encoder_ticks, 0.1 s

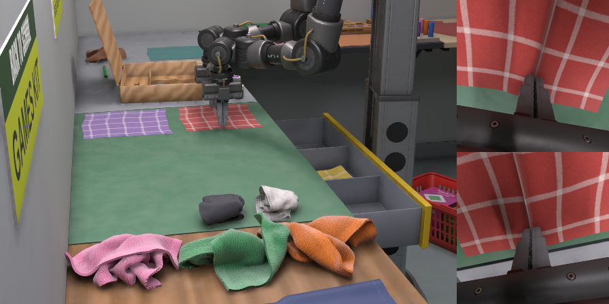R joints 6 -1 -30 86 53 -93 -123, 410 -156 815, 0 0 -100, 98 17 0, 2. L joints 6 -4 -43 84 31 -92 -69, 379 39 815, 0 0 -100, -99 -17 0, 2. Torso joints 933. Base. Camera 351 2005 1437, 1 -94 -34, -100 0 -1
2114,2039,1710,3028,2652,995,643,2,2115,2001,1564,3008,2403,1006,1267,2,933,0,0,2048

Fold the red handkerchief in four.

2121,2059,1683,3055,2661,966,661,0,2122,2013,1548,3035,2408,980,1278,0,933,0,0,2048
